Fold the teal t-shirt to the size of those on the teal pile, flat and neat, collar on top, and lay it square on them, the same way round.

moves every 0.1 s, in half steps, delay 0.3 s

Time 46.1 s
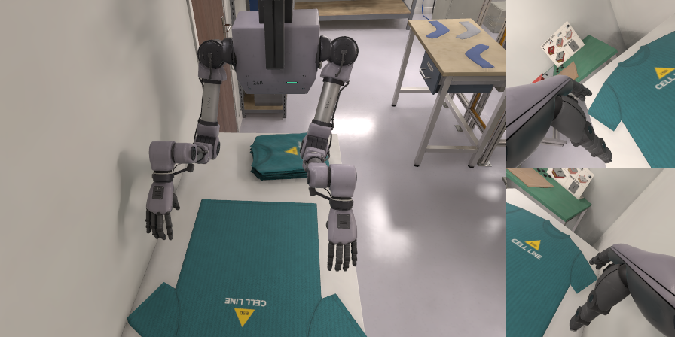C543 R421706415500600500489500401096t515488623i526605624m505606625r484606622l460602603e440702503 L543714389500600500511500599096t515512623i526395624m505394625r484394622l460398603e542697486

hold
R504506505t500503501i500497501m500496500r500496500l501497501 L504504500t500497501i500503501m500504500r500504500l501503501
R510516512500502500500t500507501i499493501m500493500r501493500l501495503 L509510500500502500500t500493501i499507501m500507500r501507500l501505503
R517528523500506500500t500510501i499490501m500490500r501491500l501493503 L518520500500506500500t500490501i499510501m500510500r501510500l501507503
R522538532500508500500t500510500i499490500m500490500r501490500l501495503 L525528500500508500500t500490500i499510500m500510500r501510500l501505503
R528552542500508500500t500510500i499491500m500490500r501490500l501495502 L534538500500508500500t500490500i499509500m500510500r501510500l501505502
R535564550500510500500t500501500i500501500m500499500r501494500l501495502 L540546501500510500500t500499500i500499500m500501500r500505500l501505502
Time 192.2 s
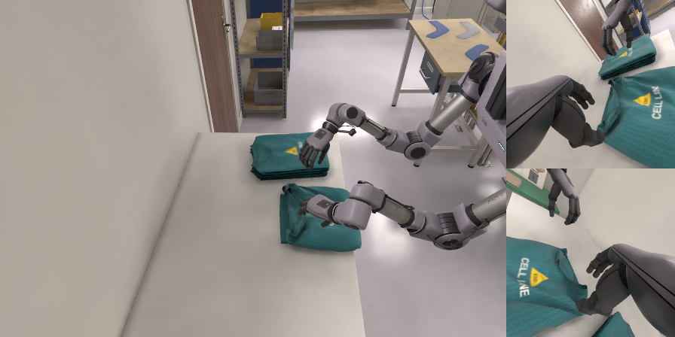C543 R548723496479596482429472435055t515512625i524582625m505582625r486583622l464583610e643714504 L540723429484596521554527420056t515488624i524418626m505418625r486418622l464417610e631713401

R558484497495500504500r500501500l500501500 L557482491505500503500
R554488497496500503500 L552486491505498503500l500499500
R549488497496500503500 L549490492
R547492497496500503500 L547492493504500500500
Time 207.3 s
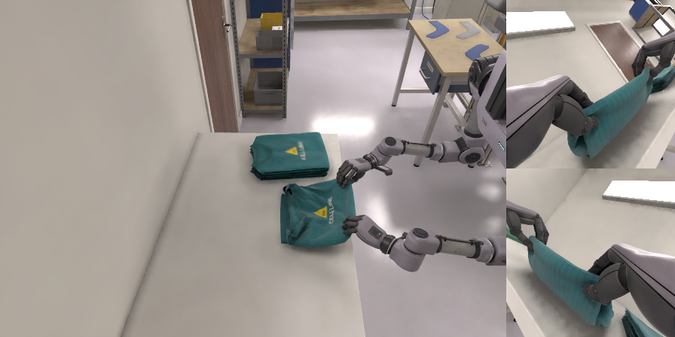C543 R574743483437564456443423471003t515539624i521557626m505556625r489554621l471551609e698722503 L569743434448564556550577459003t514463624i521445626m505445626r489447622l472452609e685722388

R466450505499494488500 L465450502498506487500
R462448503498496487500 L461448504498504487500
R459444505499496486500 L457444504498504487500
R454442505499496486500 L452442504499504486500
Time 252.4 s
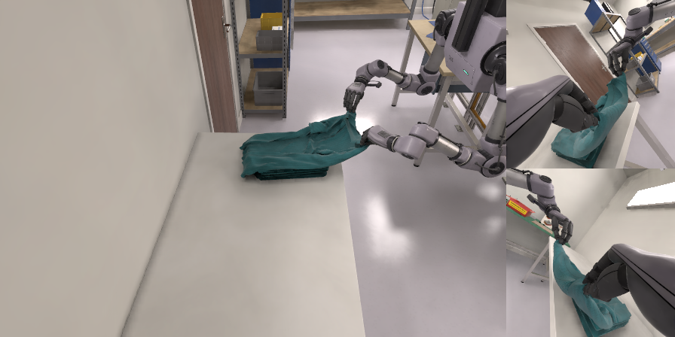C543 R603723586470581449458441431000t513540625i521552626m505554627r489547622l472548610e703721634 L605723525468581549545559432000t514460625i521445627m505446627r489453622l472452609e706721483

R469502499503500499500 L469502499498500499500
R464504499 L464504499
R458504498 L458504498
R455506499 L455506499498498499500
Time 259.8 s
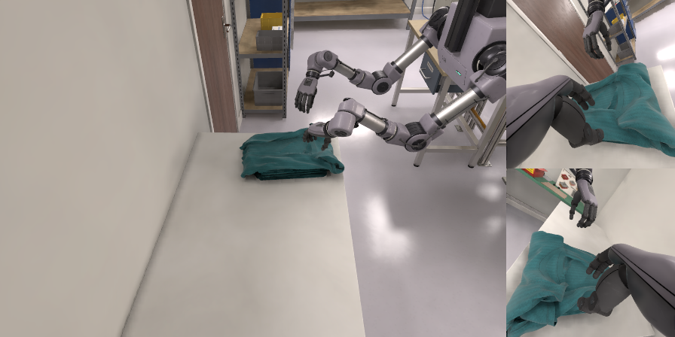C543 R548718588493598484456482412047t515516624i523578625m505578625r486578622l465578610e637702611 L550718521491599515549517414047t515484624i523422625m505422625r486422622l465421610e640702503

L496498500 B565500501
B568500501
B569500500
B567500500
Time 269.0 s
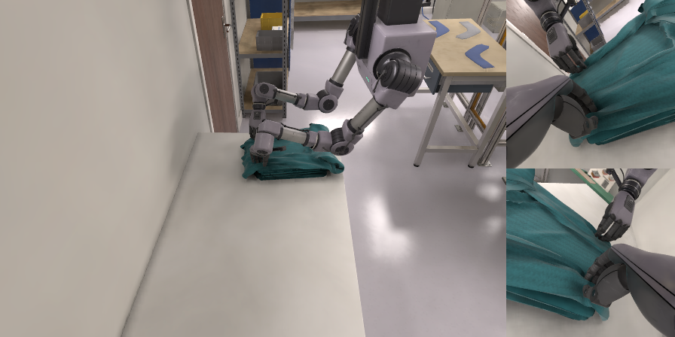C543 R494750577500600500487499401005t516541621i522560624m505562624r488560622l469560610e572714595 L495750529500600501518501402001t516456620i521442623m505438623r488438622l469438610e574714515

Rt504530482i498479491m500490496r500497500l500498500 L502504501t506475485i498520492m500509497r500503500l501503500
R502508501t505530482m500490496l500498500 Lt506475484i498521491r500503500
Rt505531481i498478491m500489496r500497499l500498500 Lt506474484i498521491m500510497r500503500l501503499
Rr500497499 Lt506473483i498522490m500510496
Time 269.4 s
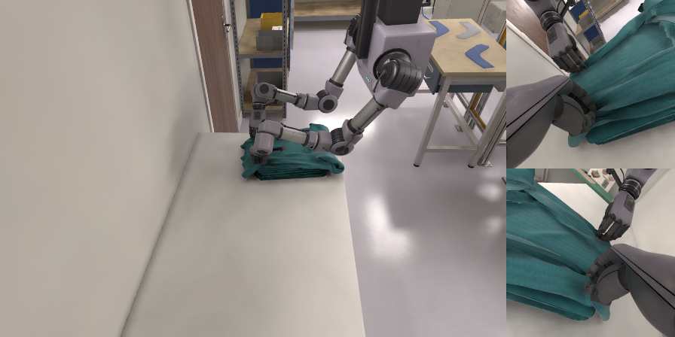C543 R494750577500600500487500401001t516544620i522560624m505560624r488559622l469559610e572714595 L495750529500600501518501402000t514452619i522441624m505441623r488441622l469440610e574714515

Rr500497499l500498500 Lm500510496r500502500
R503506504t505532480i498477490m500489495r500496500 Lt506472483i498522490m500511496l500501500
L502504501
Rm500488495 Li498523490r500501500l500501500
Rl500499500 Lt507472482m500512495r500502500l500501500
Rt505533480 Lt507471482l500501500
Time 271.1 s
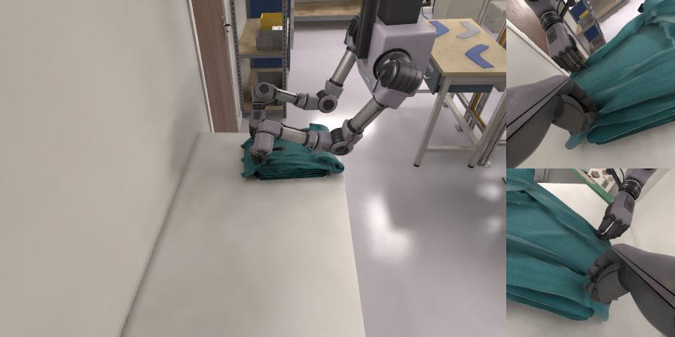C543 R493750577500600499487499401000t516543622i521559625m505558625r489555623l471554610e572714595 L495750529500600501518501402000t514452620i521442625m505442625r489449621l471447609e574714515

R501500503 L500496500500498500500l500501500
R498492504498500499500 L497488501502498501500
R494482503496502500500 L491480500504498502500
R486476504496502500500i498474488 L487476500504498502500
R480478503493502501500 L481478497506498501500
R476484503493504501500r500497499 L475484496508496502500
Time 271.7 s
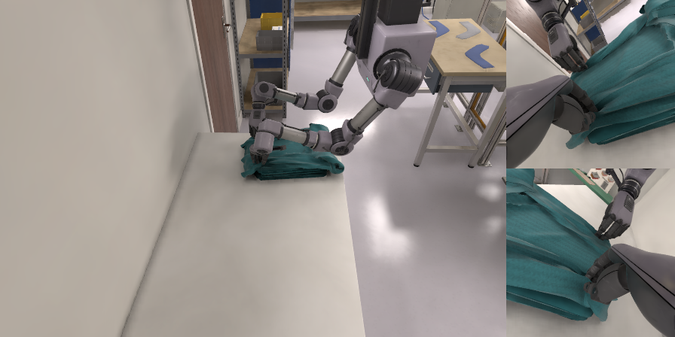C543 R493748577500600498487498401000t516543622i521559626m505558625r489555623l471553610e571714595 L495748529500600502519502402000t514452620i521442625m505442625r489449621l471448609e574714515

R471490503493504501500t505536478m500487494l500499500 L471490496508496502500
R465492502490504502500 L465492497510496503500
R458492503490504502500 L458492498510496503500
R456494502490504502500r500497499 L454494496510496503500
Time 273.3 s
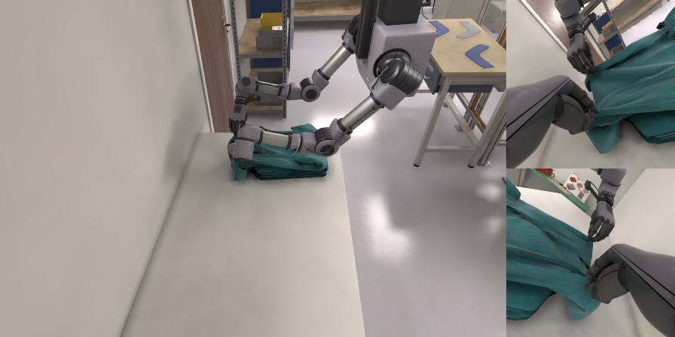C543 R470743578496598480478479405000t516544622i522559626m505558625r489554623l471553610e553704606 L471742527494598519526520406000t514452620i521442625m505442625r489449621l471448609e556704503

hold
L499500502
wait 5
B506500500
B519500500
B535500500
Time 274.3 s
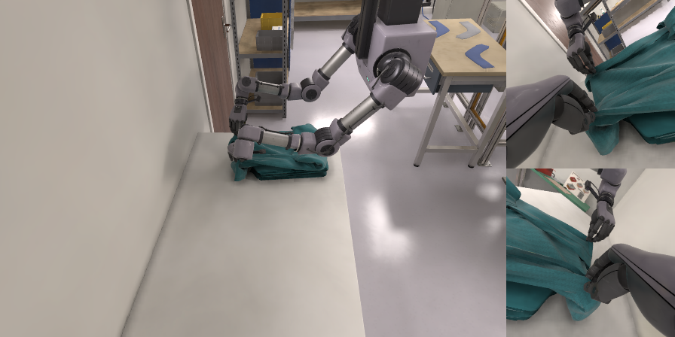C543 R470743578496598480478479405000t516544622i522559626m505558625r489554623l471553610e553704606 L471742527494598519526520406000t514452620i521442625m505442625r489449621l471448609e556704504

L489496499 B548500501
B555500501
B559500501
B558500500
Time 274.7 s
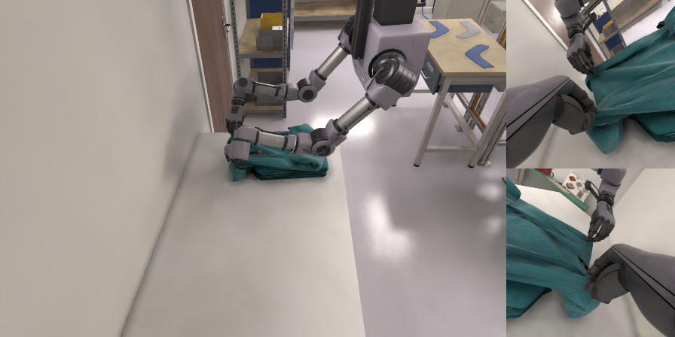C543 R463743577496598480478480405000t516544622i522559626m505558625r489554623l471553610e546704606 L464743527494598519526520406000t514452620i521442625m505442625r489449621l471448609e549704503

B553500500
B546500500
B534500501
B519500500
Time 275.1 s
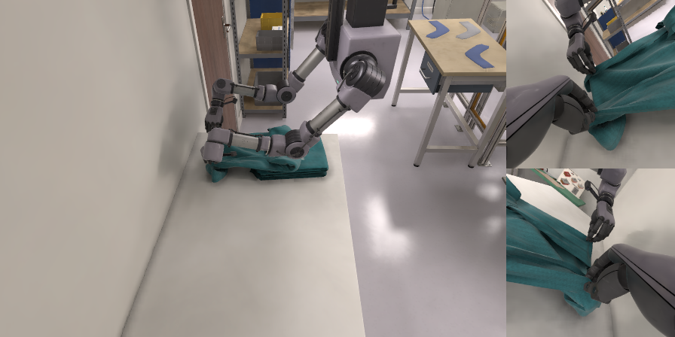C543 R437742576496598480479479404000t516544622i522559626m505558625r489553623l471553610e521704605 L439742526494598519526520406000t514452620i521442625m505442625r489449621l471448609e524704502

hold
hold
hold
hold
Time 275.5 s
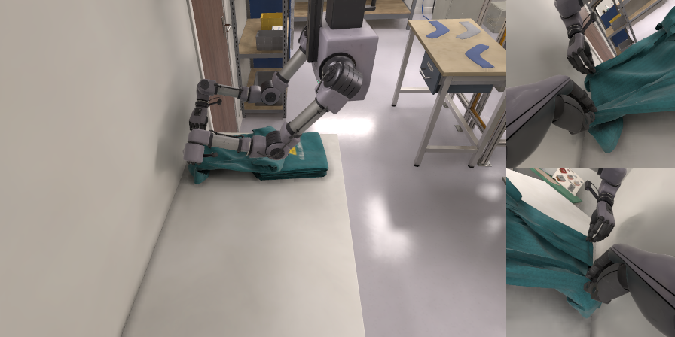C543 R421742576496598480479479404000t516544622i522559626m505558625r489553623l471553610e506704604 L423742525494598519526520406000t514452620i521442625m505442625r489449621l471448609e509704502

R497498501
hold
hold
hold
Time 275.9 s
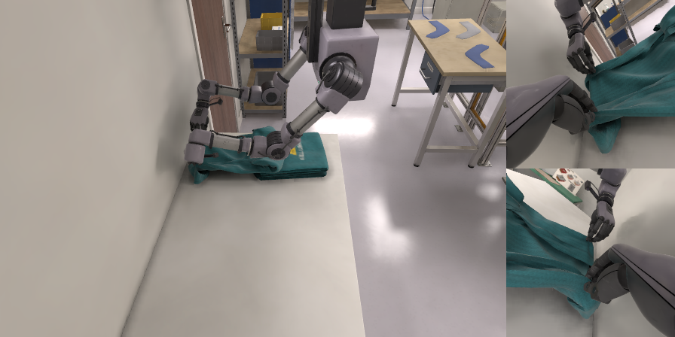C543 R423743576496598480479479404000t516544622i522559626m505558625r489553623l471553610e506704605 L424742526494598519526520406000t514452620i521442625m505442625r489449621l471448609e509704502

hold
hold
hold
R504504500 L504506500
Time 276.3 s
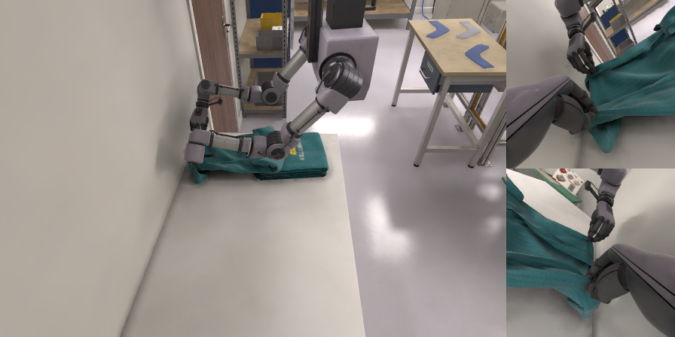C543 R423743576496598480479479404000t516544622i522559626m505558625r489553623l471553610e506704605 L424742526494598519526520406000t514452620i521442625m505442625r489449621l471448609e509704502

R506510501 L507510499
R511516501503500499500 L512516499498500499500
R512518502 L512518499
R515522501503500499500 L513522500498500499500
R517526502504500500500 L518526500496500498500
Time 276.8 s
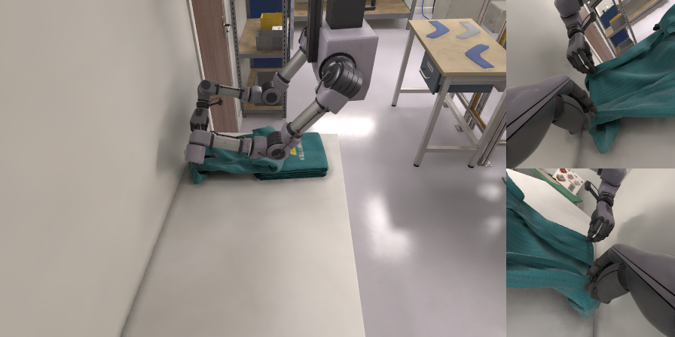C543 R423744576496598480479479404000t516544622i522559626m505558625r489553623l471553610e507705605 L425743526494598519526520406000t514452620i521442625m505442625r489449621l471448609e510705502

R519528503504500500500 L520530501496500498500
R521532502505500498500t506536477 L521532500494500499500
R521534502507500499500 L522534498494500499500
R520532501507500499500 L522534498492500498500
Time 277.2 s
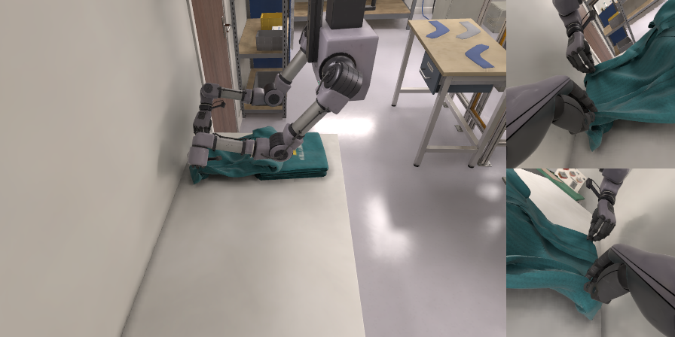C543 R426748577496598482479482404000t516544622i522559626m505558625r489553623l471553610e510707604 L428748526495598517527518405000t514452620i521442625m505442625r489449621l471448609e513707503

R520530501508500498500 L521532500492500498500
R518528500508500498500 L515526501492500498500
R515524501508500498500 L513524500492500498500
R511520501507500499500 L513520500492500498500
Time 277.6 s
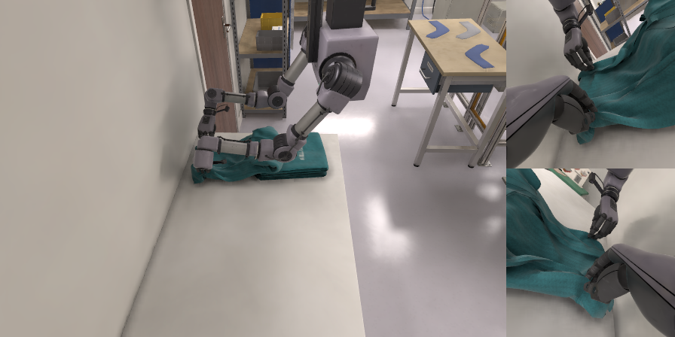C543 R431755577497599487478487403000t516544622i522559626m505558625r489553623l471553610e514710603 L432755525496599513527513405000t514452620i521442625m505442625r489449621l471448609e517709504

R509516500507500499500 L512516499494500499500
R509514500505500498500 L507512499496500498500
L504508500496500498500
R502502501
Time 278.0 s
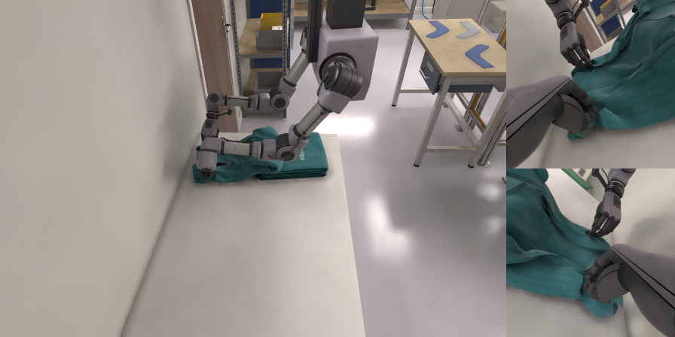C543 R434760578498600492478492403000t516544622i522559626m505557625r489553623l471553610e517711601 L435761525498600507527508404000t514452620i521442625m505442625r489449621l471448609e519711507

hold
hold
hold
hold
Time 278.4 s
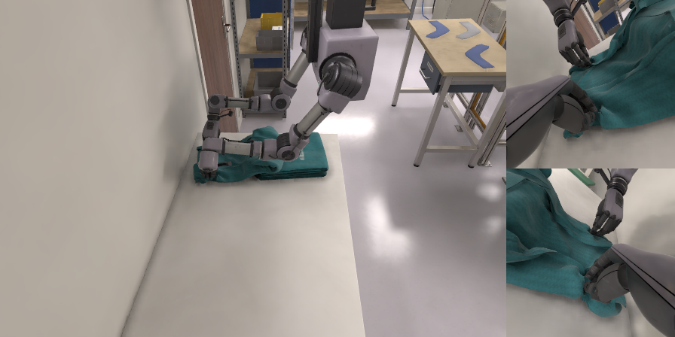C543 R435762578499600495478495403000t516544622i522559626m505557625r489553623l471553610e517711600 L436762525498600505527505404000t514452620i521442625m505442625r489449621l471448609e520711508

hold
Rt505533481i498475489m500488494r500498499 Lt506473484i498522490m500512495r500499500l500499500
Rt502517492i499486494m500495497r500503499l499505500 Lt504489495i499512495m500506497r500495500l499495501
Rt500496500i500498498m500502499r499508499l499507500 Lt502509503i500500499m500498500r499491500l499494500
Rt499488502i500503499m500505500r499508499l498510500 Lt501517504i500496500m500496500r499491500l499494500
Rt499487502i500504500r499506499 Lt501519504i500495500m500496500r499493500l499494500
Rt499489502r500503500 Lt500512502l499495500
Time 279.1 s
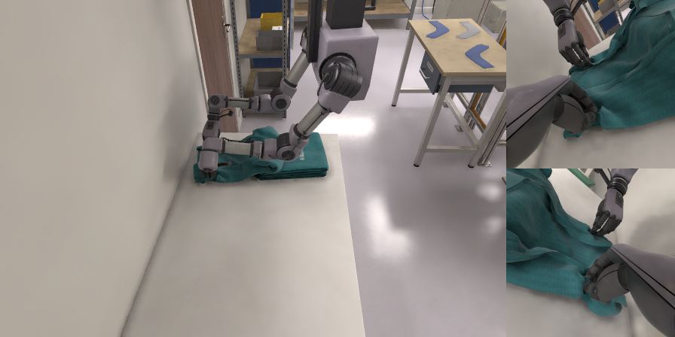C543 R435762578499600495478495403000t516543622i522559626m505558625r489554622l471554610e517711600 L437762525499600505527505404000t514452620i521442626m505442625r489447621l470446609e520711508

Rt500497500 Lt500503500i500499500m500499500
Lt500499500
Rt500498500i500503500m500503500r500503500l499504500 Lt500502500i500497500m500497500r500497500l499496500
Rt500494500i501507500m500507500r499506500l499507500 Lt500506500i501493500m500494500r499493500l499493500
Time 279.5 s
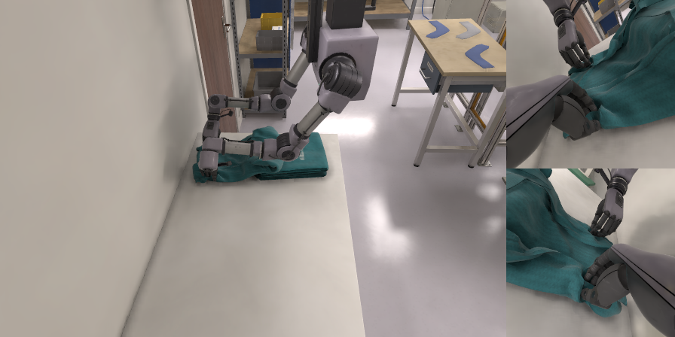C543 R435762578499600495478495403017t515531624i522562625m505562625r488563621l469563610e517711600 L437762525499600505527505404018t515470624i522437625m505438625r488438621l469438609e520711508

Lm500494500
hold
Ri500501500
hold
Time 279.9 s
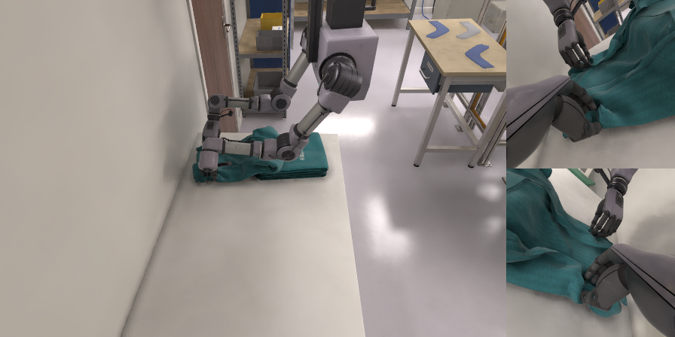C543 R435762578499600495478495403026t515527624i522567625m505567625r487567622l467569610e517711600 L437762525499600505527505404026t515473624i522433625m505433625r487432621l468432609e520711508

Rt500496501i500503500m500503500r500504500l499503500 Lt500503500i500497500m500497500r500497500l499497500
Rt500493501i501506500m500506500r499506500l499506500 Lt500506500i501494500m500494500r499494500l499494500
hold
Rt500497500r500503500
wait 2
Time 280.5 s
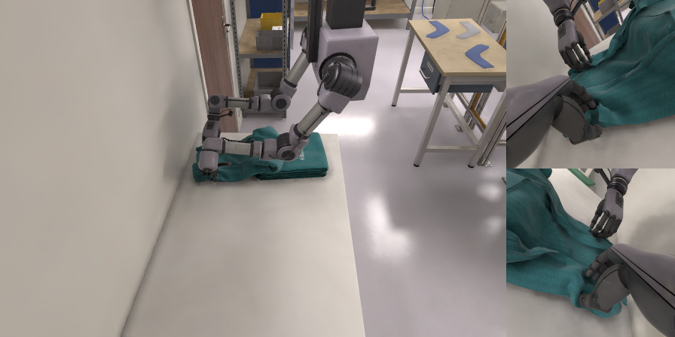C543 R435762578499600495478495403036t515521625i523573625m505572625r487573622l466573610e517711600 L437762525499600505527505404035t515478624i523428625m505428625r487427621l467427609e520711508

R500496500 L501496498
R501486503 L501486498
R501478503 L500478496500502500500
R500474504 L500474496
R500468504 L501468494
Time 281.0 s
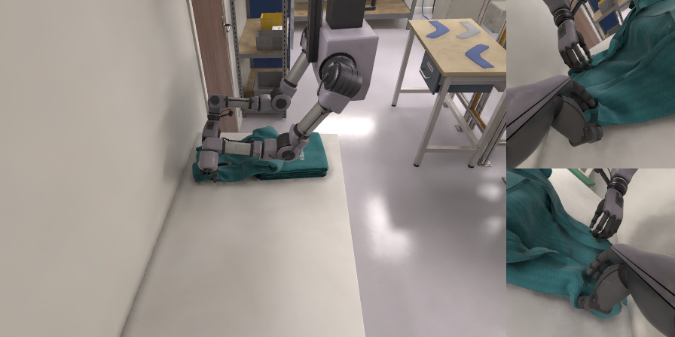C543 R435762578499600495478495403042t515519625i523576625m505575625r487576622l466576610e517711600 L437762525499600505527505404041t515481624i523425625m505425625r487425621l466424609e520711508

R501464507 L503464495503498499500
R504458509 L504458493
R506452510497502501500 L507452490504498500500
R510448512493506501500 L508448489506496501500
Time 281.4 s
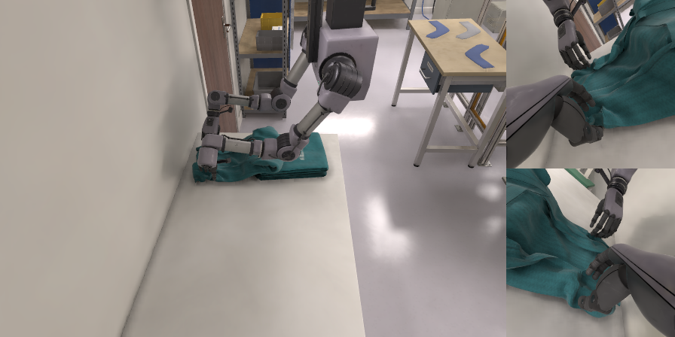C543 R435756579499600495478495403042t515519625i523576625m505575625r487576622l466576610e518711600 L437756524498600505526505404041t515481624i523425625m505425625r487424621l466424609e520711507

R514444512490508502500 L514444487508492502500
R514442512490508502500 L515442488510492503500
R512442511490506502500 L515442490510494503500
R512444511492506502500 L512442490508494502500
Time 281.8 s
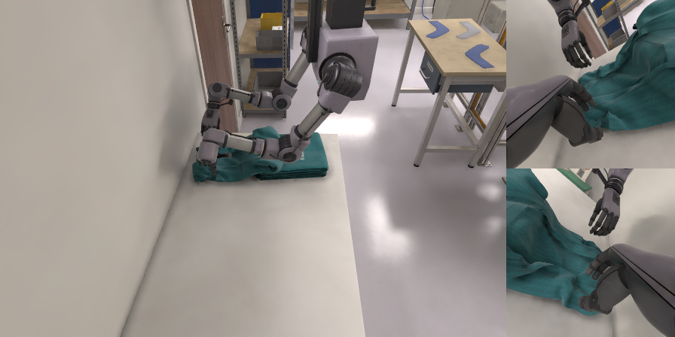C543 R437746581498600493476492403042t515519625i523576625m505575625r487576622l466576610e519712602 L438746522498600508528508404041t515481624i523425625m505425625r487424621l466424609e521712505

R511446510492506502500 L511444492508494502500
R512450507491506500500 L513452493508494502500
R511456506493504501500 L510456494508494502500
R509462505492504502500 L509462496508496502500
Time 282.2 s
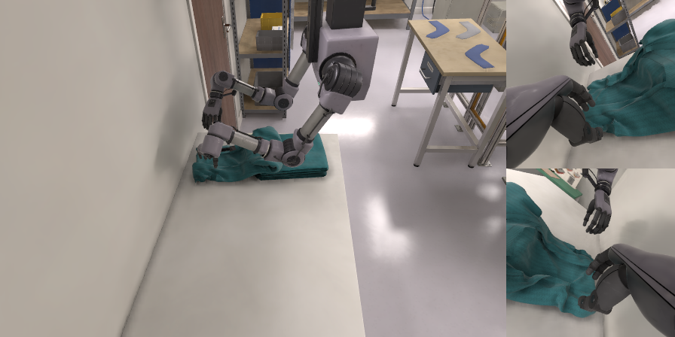C543 R439733583495599486471485405042t515519625i523576625m505575625r487576622l466576610e521714606 L441733520494599514533515407042t515481624i523425625m505425625r487424621l466424609e524714501

R507468504495504502500 L507468495506496501500
R505472503495504502500 L506472497506496501500
R504474502 L505474498
R504482502496502500500 L504482500502498501500
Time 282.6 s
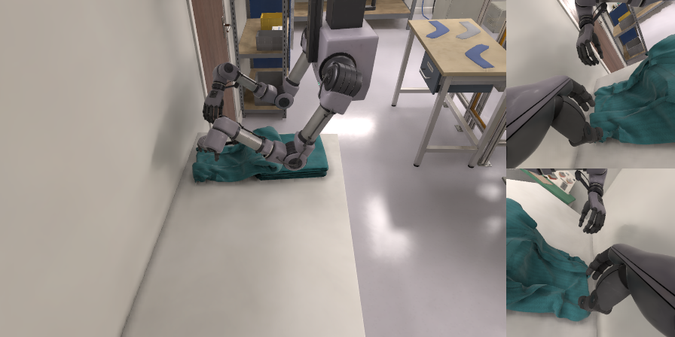C543 R442724584493598481468479407042t515519625i523576625m505575625r487576622l466576610e522715611 L443723519492598519537521409042t515481624i523425625m505425625r487424621l466424609e525714497

hold
L500500500502500501500
hold
hold
